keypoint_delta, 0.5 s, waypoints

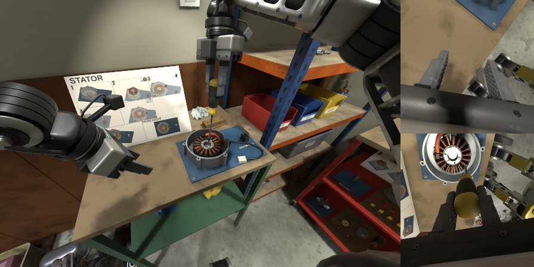R 41 149 365, -3 98 -18, 68 -11 -73, 29. L -150 269 207, 33 88 35, 73 0 -68, 54. Base. Head -14 40. Camera 419, 0 65 76, 100 0 0

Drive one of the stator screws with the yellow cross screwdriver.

R496516500506500497518509577 L500500500 B500500500
